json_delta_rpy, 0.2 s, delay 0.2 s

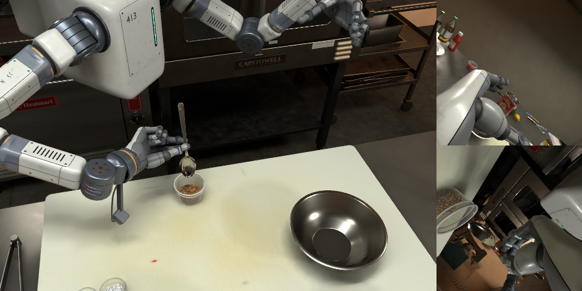R 323 -170 156, 62 78 -4, -74 57 -36, 0, tips 16 39 124, 24 51 125, 6 52 125, -11 43 56, -22 42 51. L 529 82 392, -10 -99 -13, -99 12 -11, 96, tips 15 12 123, 21 -106 124, 4 -106 125, -13 -107 122, -28 -104 102. Camera 718 -714 785, -35 64 -69, 87 50 1

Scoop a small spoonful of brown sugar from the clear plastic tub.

{"right": {"position": {"x": 1.2, "y": -0.7, "z": -11.9}, "rotation": {"roll": 1.6, "pitch": 1.5, "yaw": 0.0}}}
